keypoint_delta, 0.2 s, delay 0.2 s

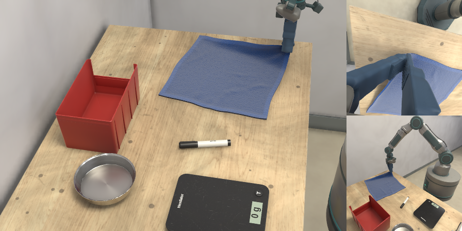R 306 909 1256, -3 99 -13, -30 -13 -95, 0. Camera 1867, -3 68 73, 100 5 0

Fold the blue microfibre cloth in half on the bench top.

R500498498502500504499499496
